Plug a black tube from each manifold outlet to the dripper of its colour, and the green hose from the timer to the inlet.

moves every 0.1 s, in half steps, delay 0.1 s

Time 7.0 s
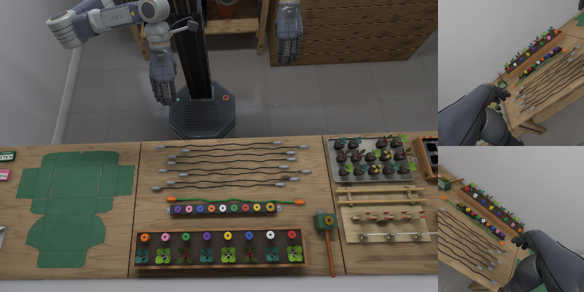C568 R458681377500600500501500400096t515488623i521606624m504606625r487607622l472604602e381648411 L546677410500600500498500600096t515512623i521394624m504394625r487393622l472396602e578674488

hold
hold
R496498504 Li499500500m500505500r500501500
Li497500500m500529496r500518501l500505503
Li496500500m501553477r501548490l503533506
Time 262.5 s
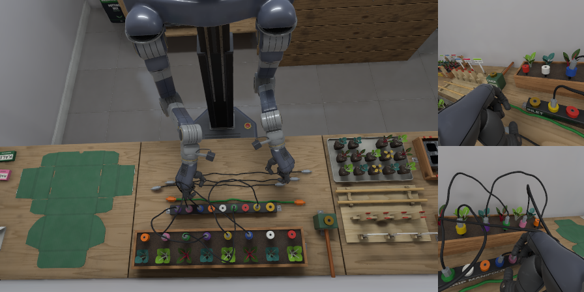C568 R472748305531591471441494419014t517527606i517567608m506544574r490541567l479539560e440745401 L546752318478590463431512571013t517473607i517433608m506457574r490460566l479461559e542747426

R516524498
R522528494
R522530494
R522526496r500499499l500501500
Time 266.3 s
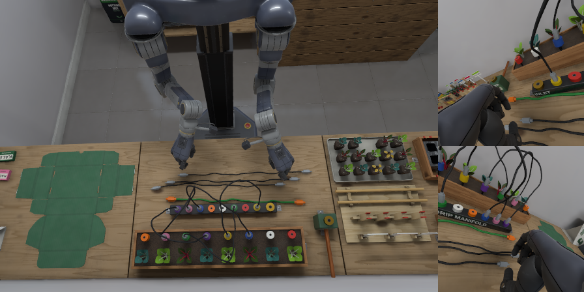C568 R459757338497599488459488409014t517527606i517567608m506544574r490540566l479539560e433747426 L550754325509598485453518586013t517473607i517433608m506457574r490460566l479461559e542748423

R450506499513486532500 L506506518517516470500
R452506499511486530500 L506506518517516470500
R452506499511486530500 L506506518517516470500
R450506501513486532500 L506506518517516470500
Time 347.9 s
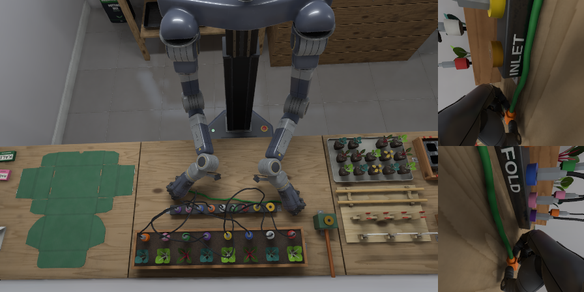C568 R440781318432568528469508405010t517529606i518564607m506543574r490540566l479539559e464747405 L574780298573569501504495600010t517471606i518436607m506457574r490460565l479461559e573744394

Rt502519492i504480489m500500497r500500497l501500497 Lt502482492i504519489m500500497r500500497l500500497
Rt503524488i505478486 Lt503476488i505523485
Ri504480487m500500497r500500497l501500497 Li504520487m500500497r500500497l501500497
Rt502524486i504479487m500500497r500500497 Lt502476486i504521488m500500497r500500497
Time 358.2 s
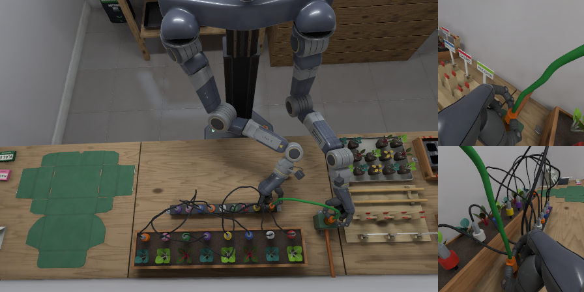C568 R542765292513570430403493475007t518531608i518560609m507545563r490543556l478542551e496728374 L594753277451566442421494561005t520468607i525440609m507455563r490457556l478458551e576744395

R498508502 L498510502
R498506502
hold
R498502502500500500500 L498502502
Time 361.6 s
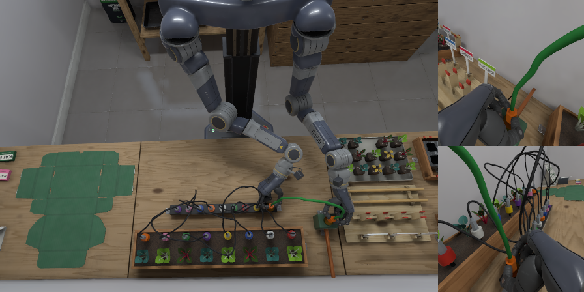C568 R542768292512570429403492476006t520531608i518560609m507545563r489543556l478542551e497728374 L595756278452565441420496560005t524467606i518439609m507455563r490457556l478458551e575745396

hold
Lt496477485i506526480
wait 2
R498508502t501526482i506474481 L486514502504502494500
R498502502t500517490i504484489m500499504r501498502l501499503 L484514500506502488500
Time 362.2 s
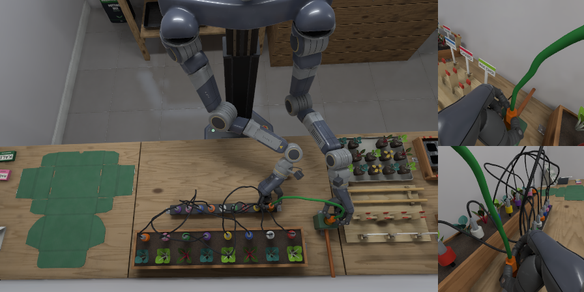C568 R542768292512570429403492476006t520531608i518560609m507545563r489543556l478542551e497728374 L595756278453565441420496560005t524467606i518439609m507455563r490457556l478458551e575745396

R498500502500500498500t498503497i501499497m500499509r501498506 L484516500506502488500
R498498502t497495500i499507499m499500508l501498507 L484518502506502492500
R498498502t497494500i499508499m499500506r500499504 L486514504504500496500
R498496500t498493501i499508500m500499503
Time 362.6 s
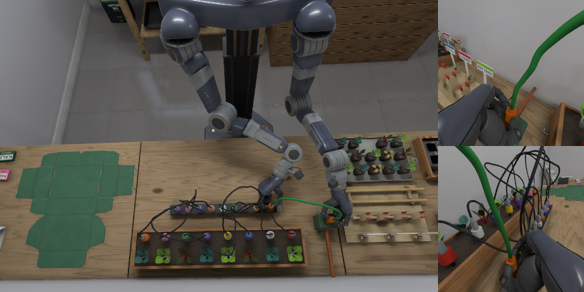C568 R542768292513570430403493475009t518529607i518563607m506544571r491541561l479540556e496728374 L594757277458571443420501560005t521467606i518438609m507455563r490457556l478458551e575745396

R498490500502500496500t499498499i499506500m500500502r500500502l500500502
R496484498504500492500t500500499m500500502r500500502l500500502
R494480498504500490500
R494482500504500492500r500500502 Lt498477486i506527479
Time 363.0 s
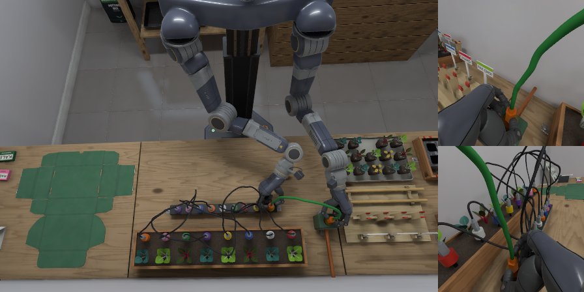C568 R543766292515571431403496475016t517525607i517568607m506544574r491540564l479539559e496728374 L594757277458571443420501560005t521467606i518438609m507455563r490457556l478458551e575745396

R496488500
Ri500501501
Rt500501500i500500501
hold
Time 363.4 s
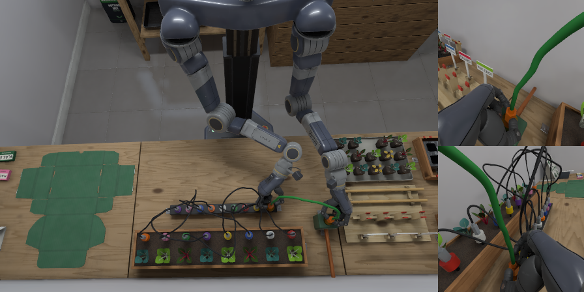C568 R542764292517571432403500476016t517526606i517570608m506543574r491540565l479539560e495729374 L594757277458571443420502560005t519467606i518438609m507455563r490457556l478458551e575745396

hold
Ri500499500
Rt501503500i501496500 Lt499482490i504522485
R496500502t501504500i501495500 L494508504t499494497i501509496
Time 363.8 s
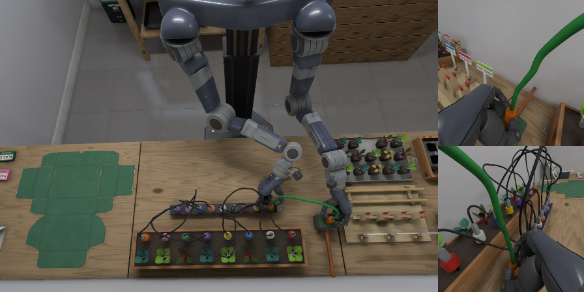C568 R542763292517571432403500476014t517527606i517569608m506543574r491540565l479539560e495729374 L594757277458571443420502560006t519467606i518438609m507455563r490457556l478458551e575745396

R496500504i501495500 L494504502t500501500i500499500
R498500506t500502500i500495500 L496500502t500502500i499498500
R498500506t500501500i501495500 L496498502t501504500i500496500
R498502504t499502500i500496500 L498498500t500505501i499496500
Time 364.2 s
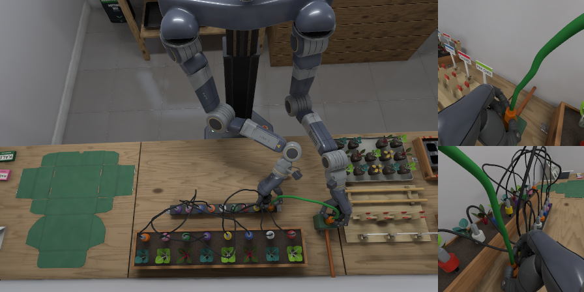C568 R542764292517571432403499476007t518531607i518563608m506543574r491540565l479539560e494729374 L594757277458571444420501560008t519469606i518436609m507455563r490457556l478458551e575745395

R498506502t500503500 L498494500t499504500i499495499m500501505r500502503l500501504
R498510502t500503500 L498484500498500500500i500498499m500502507r500501503l500501503
R498510504t500500499i500497498 L498472500496500500500m500501509r500502506l501502506
R498512504t500505497i501492496m500500497r499500498l500500498 L498470500t499500500i500501500r500501503l501501503
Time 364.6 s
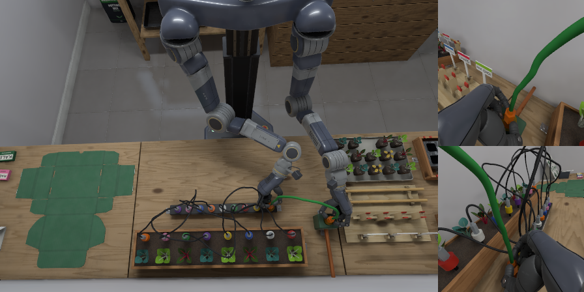C568 R542764292517571432403499475003t518533606i518560608m506543574r491540565l479539560e494729374 L594756277458571444420501560014t518473606i517432608m507457567r490458558l478459553e575745395

Rt500510495i502488494r500500497 L500474500498502502500m500499504r500500502l500500503
Rt500512495i502488495m500500497l501500497 L500484500r500500502l500500502
Rt500511495m500500497r500500497 Lm499500502
Rt500510495i502490496m500500497r500500497l501501497 Lr500500502
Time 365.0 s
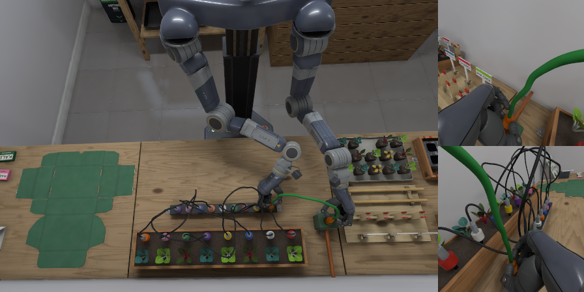C568 R542765293517571432403499475001t519534606i519557606m506543571r490540563l479539557e494729374 L594750277457570443421501561014t517474606i517433608m507456573r490459562l478460558e575744394

Rt500508496i502491497m500500497 Lm500500501r500500502l501500501
Rt499506497i501493498m500500497r500500497l500500498 Lr500500502l501500501
Rt499505498i500495499m500500497l500500498
Rt498504498m500500497r500501497l500500498 Lr500501501l500500501
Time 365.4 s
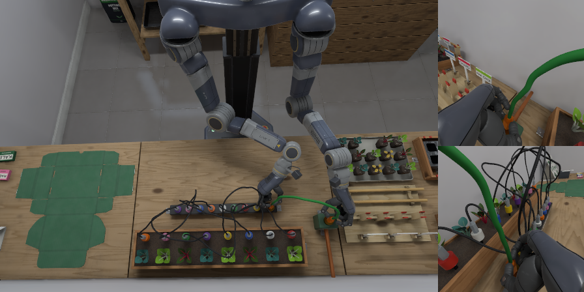C568 R542765293517571432403499475001t519534606i519557607m506543567r490540559l479540555e494729374 L594750277457570443421501561014t517474606i517433608m506457574r490459565l479461559e575744394

Rt499503499i500497500m500501498l500501498 L500500500r500501501
Rt499502499r499502500l500501499
Rt499501499i500498500m500500502r499501502l500500501
Rm500500503r500500503l500500502
Rt499500500m500500504r500499503l500499503
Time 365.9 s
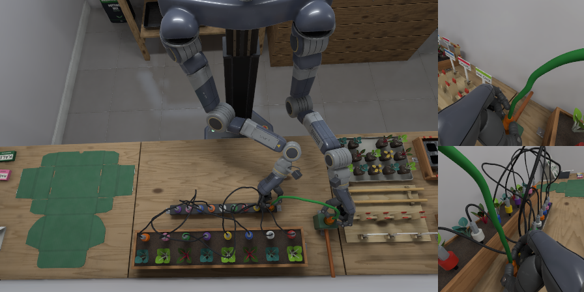C568 R542765293517571432403499475002t519534606i519557607m506544566r490542559l478540553e494729374 L594751277457570443421501561014t517474606i517433608m506457574r490460566l478461560e576744394

R498512502i500499501m500500504r500499503 L498500502t500495500i500505500
R498518502l501499502 L498500504
R498524502m500500502r500500502l501500502 Li500505500
R498530502t499501500i500498501 L500498504i500505500
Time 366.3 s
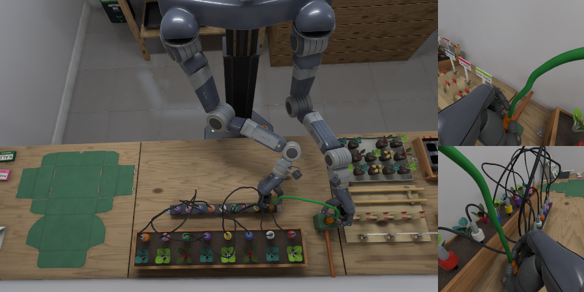C568 R542765292517571431403499475002t519534606i519557606m506544570r490541562l478540556e494729374 L594751277457570443421501561009t517470606i518436608m506457574r490460566l478461560e575744394

R496534500t498502500i500497501m500500499r500500499l500501500 L500502502t500499500
R496536500t498503499i500496500m500500498r500500498l500501498 L500506500t500498500i500503500
R496538500t498504499i500495500m500500497r500500497 L500510498t500497500
Rt498505498m500500497r500500497l500501498 L500512498t500500499i500503498
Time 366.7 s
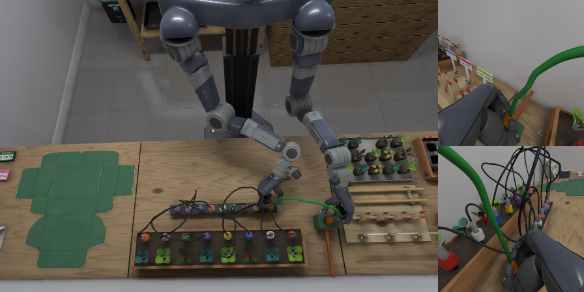C568 R542766292517570431403499475002t520534605i519557606m506544569r490541561l478540556e495729374 L594751277457570443421501561004t517467606i518440608m507457574r490460566l478461560e575744394

Rm500500497l500501498 L500512500t501497498i501506497m500500497r500500498l501500498
R498530504504500500500m500500497r500501497l500501498 Lt501494496i502509495r500500497
Rm500500497l500501498 Lt501492496i502509496m500500497l501500497
Rr500501498l500501498 Lt501492497m500500497r500500497
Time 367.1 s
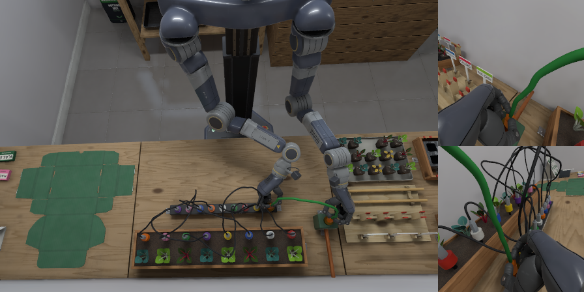C568 R542766292517570431403500475002t520534605i519557606m506544565r490541558l478542553e495729374 L594752277457569442421502561001t518466605i519443606m507457572r490460564l479461558e575744395

Rm500501498r500501498 Lt500493497i501508497m500500497r500500497l501500498
Lt500494498i500507498m500500497l501500498
L496508500t500496498i500506498m500500497r500500497l500500498
Lt500497499i500504499m500500497l500500498
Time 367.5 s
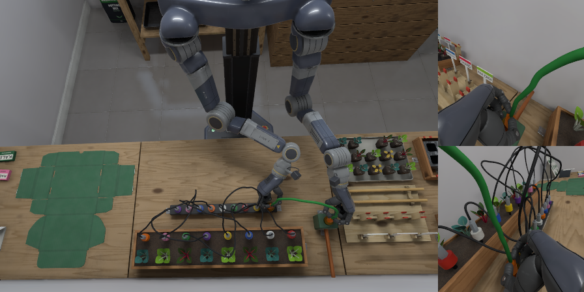C568 R542766292517570431403500475002t520534605i519557606m506545563r490542556l478542552e495729374 L594752277457569442421502561001t518466606i519443607m507456569r490460561l479460556e575744395

L496510500502500500500t500498499m500500497r500499497l500500498
L498514500i500503499m500499499r500499499l500499499
L498520500t500499500i500503500m500500501r500498500l500499500
L498528500i500502500m500500503r500499502l500500502
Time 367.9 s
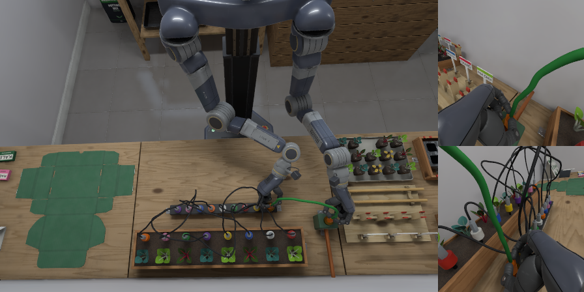C568 R542766292518570431403500475002t520534605i519557606m506545563r490543556l478542552e495729374 L594752277457569442421502561001t518466606i519443607m507456565r490459558l478460553e575744395

L498532500t499500500m500500503r500500503
L496538500t499500500m500500503l501501503
L496540500m500500503r500500503
Rl501499499 L496540502t498499500
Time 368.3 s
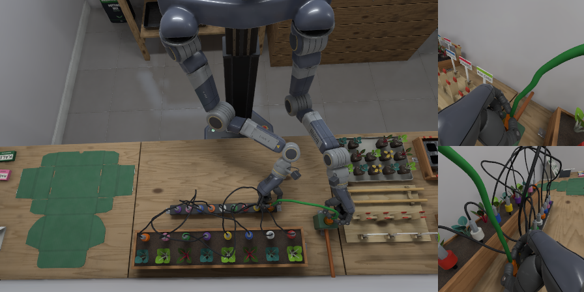C568 R542766292518570431403500475002t520534606i519557606m506545563r490543556l478542552e495729374 L594753277458569441421503561002t519466606i519443606m507456569r490459561l479460556e575744395

Lt498498499i500503500m499500500r499500500
Ri500495500 L496532502t498497499i500504500m500500498r500500498l500499498
Rt497504499 Lm500500497r500500497
hold
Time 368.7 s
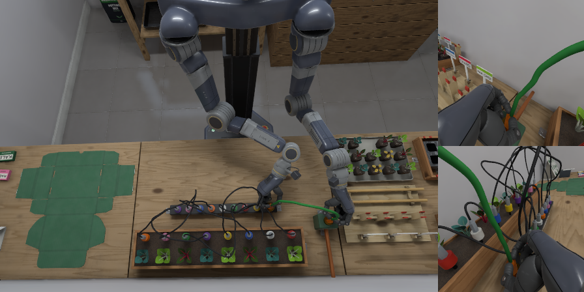C568 R542766292518570431403500475002t520534606i519557606m506545563r490543556l478542551e495729374 L594753277458568441421503561001t520466605i519443606m506456570r490459562l479460556e575744395

R498520502t498502499i500497500m500500501r499500501l500500501 L496522502t498499499i500503500
R498504502t497497501i499504502m500499505r500499504l500499503 L498506502t497504501i499496502m500500502r500500502l500500502
R498498502t497493500i498512502m500500506r500498508l501498507 L498498502t497509502i498488502m500499504r500502503l500501504
Rt497491501i498514502m500498508r500499506l501498507 Lt497509500i498486501m500499504r500502504
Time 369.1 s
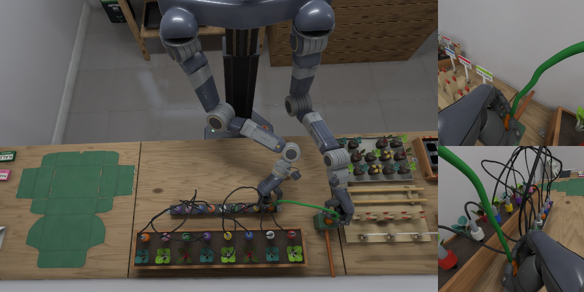C568 R542766292517571432403500475002t520534606i519557606m506545564r490542557l478541552e494729374 L594753277457569442421502561002t519467605i519443606m507456568r490459560l479460555e575745395

Rt498489502i498513501m500500505 Lt498510501i499488500m500499503r500501503
Rt499494501i499510501m500500505r500500502 Lt498508501i500496500m500501503l500500501
R494488502i499509500r500500502l500500501 L496488504t500503500i500499500r500499501
R496470502t500500499i499507500m500500502r500500502l500500501 L496476502r500499501
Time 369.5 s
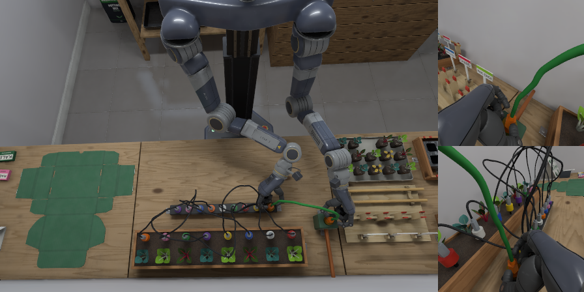C568 R543766292517571432403500475019t517523607i517569607m506544572r490541563l479539559e495729374 L595753277457570443421501561020t517478606i517429607m507456573r490461565l478461559e575745395

R498452512r500500502 L498460504t500498500r500499501l501500501
R502438528r500499501 L502446508
R493444552500498500500i500498500 L516446526
R475458576500496500500i501496500 L533456552
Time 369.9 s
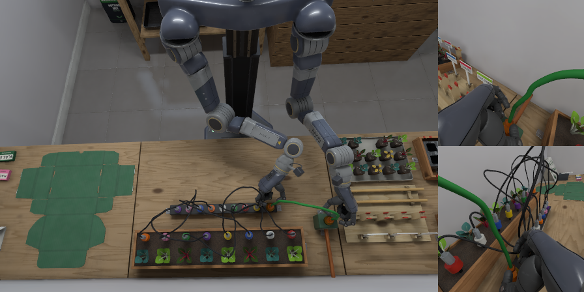C568 R543755296517571432403500475022t517523606i516576607m506544574r490540566l479539559e493731376 L595744278457570443421501561019t517477607i517429607m507457574r490460566l479461560e576744393

R445478579502492502500i501496500e436548537 L533470572500502500500
R415490563502486502500i500497500 L521482584500504498500
R399498549506480504500 L505492588502508496500
R395500543508474510500 L493500588504512496500
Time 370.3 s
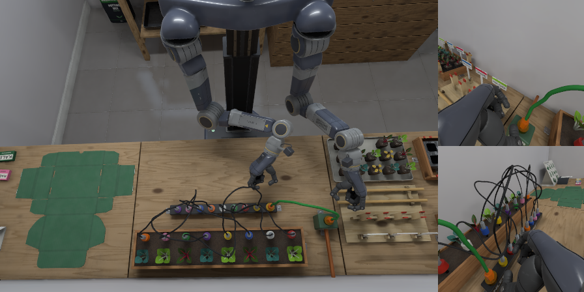C568 R530750311522573435406499467020t517523606i517571607m506544574r490540566l479539559e476742387 L601738294457570443422502562019t517477607i517429607m507457574r490460566l479461560e575746402

R400500541508470512500 L487506584506518492500
R408498541508468512500 L487508580506524488500
R412496539510468514500 L489508572508526486500
R416498537510466514500 L489510564508526484500
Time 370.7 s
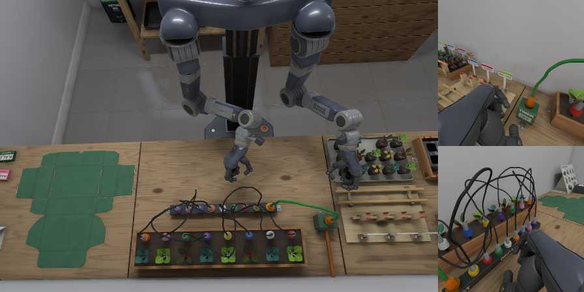C568 R511751319529578445415496448020t517523606i517571607m506544574r490540566l479539559e465747405 L599739310455575451430504571019t517477607i517429607m507457574r490460566l479461560e572748411

R418498535508466514500 L489510556508526482500
R420498535508468514500 L489510552508526484500
R422498535510468516500 L487508548508526484500
R424500535510466516500 L489510546508524484500
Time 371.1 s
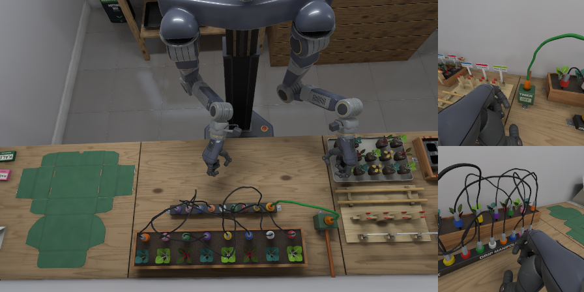C568 R491750328533586461433492426020t517523606i517571607m506544574r490540566l479539559e463745434 L597742325458584467448507585019t517477607i517429607m507457574r490460566l479461560e569748416

R426500533510466514500 L491508544508524482500
R428498533510468514500 L491508544508526482500
R428498533510468516500 L489508544508526484500
R430498533510466516500 L489510542508524484500
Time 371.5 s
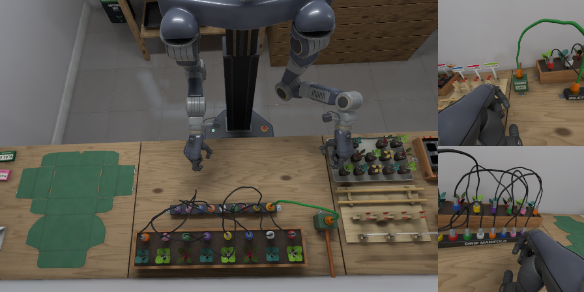C568 R476750335532591474452492413020t517523606i517571607m506544574r490540566l479539559e466743441 L595744334464591478463508593019t517477607i517429607m507457574r490460566l479461560e568748418

R432498533510466514500 L492510540506524484500
R432498531510466514500 L492510540508526484500
R436498531510466514500 L492508536508524484500
R440498529510468514500 L492508532506522484500
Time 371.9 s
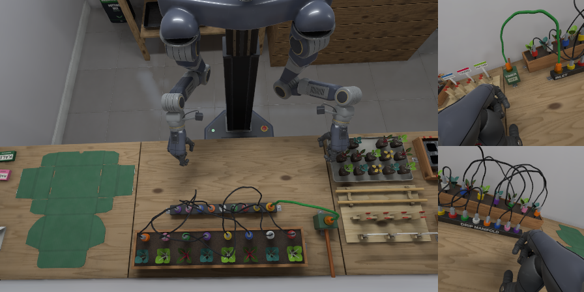C568 R459750343525596490479495402020t517523606i517571607m506544574r490540566l479539559e470745434 L593747344474596491484505599019t517477607i517429607m507457574r490460566l479461560e566747421

R446500527508472512500 L492508528506518486500
R452500523508474510500 L494506526506516490500
R466498518506482508500 L496502518502512494500
R486498508 L498500508
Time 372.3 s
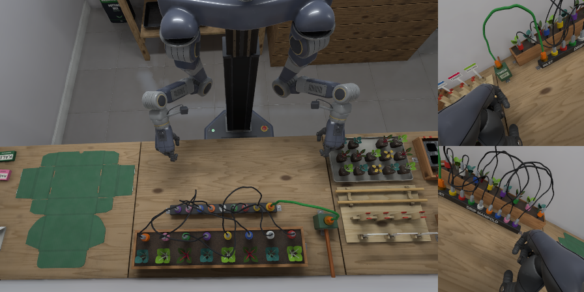C568 R448750348519598499498499400020t517523606i517571607m506544574r490540566l479539559e470747425 L592749349482598497497502600019t517477607i517429607m507457574r490460566l479461560e565747422

hold
L500500502500500500500
hold
hold
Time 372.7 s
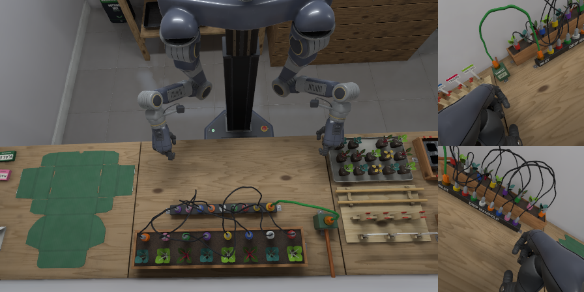C568 R446750349517598500501500400020t517523606i517571607m506544574r490540566l479539559e470747422 L592749350483598498499502600019t517477607i517429607m507457574r490460566l479461560e565747423

hold
R502500502
hold
hold
hold
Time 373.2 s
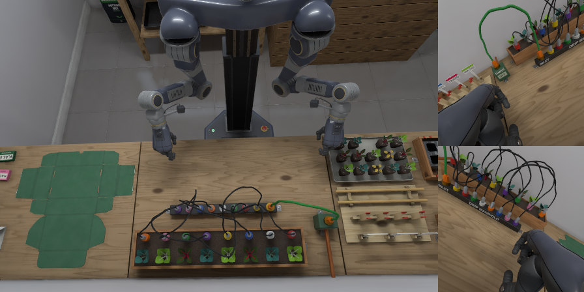C568 R446750349517599500501500400020t517523606i517571607m506544574r490540566l479539559e470747423 L592749350483598498499502600019t517477607i517429607m507457574r490460566l479461560e565747423

hold
hold
hold
hold
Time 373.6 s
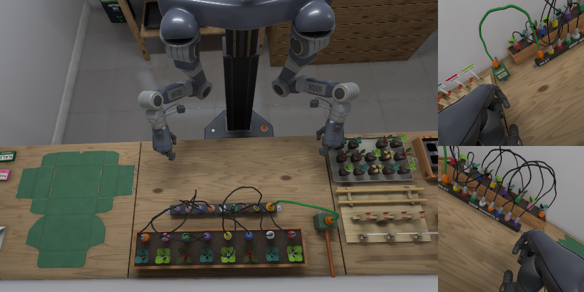C568 R446750349517598501501500400020t517523606i517571607m506544574r490540566l479539559e470747423 L592749350483598498499502600019t517477607i517429607m507457574r490460566l479461560e565747423

hold
hold
hold
hold
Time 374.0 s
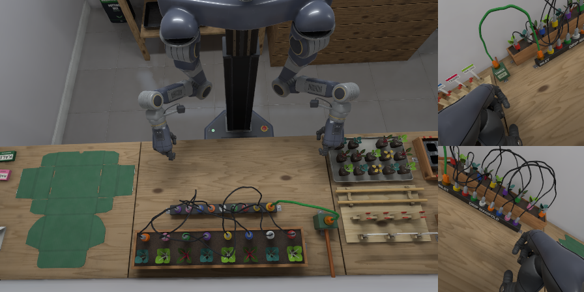C568 R446750349517598501501500400020t517523606i517571607m506544574r490540566l479539559e470747423 L592749350483598498499502600019t517477607i517429607m507457574r490460566l479461560e565747423

done
